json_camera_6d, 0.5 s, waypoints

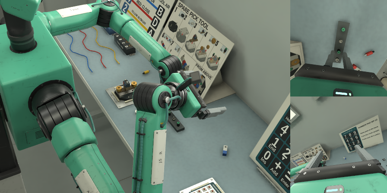R 169 -10 1204, 73 -6 68, 47 78 -42, 110. L 94 50 1822, 2 77 64, -90 29 -33, 29. Base. Camera 2125, -2 -77 -64
{"right": {"position": [0.169, -0.010, 1.204], "rotation": [0.502, -0.627, -0.596, 0.466, 0.776, -0.425], "gripper": 0.110}, "left": {"position": [0.094, 0.050, 1.822], "rotation": [0.443, 0.566, -0.695, -0.896, 0.294, -0.333], "gripper": 0.029}, "base": [0.000, 0.000, 0.000]}

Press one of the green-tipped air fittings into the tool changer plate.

{"right": {"position": [0.169, -0.010, 1.204], "rotation": [0.501, -0.628, -0.596, 0.466, 0.776, -0.425], "gripper": 0.110}, "left": {"position": [0.095, 0.059, 1.831], "rotation": [0.443, 0.566, -0.695, -0.896, 0.294, -0.331], "gripper": 0.029}, "base": [0.000, 0.000, 0.000]}
